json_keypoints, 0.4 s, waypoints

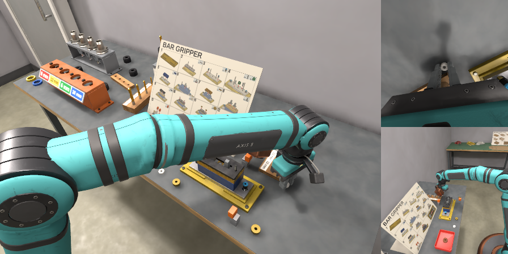R 573 -511 19, 0 0 -100, -79 61 0, 17. Camera 90 -457 666, 66 32 -68, 37 -93 -9
{"arm": {"points": [573.2, -511.7, 138.9, 587.9, -522.5, 18.9, 558.6, -499.9, 18.9]}}

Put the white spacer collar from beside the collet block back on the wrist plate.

{"arm": {"points": [558.6, -473.7, 239.8, 566.8, -479.4, 119.8, 550.9, -467.2, 119.8]}}
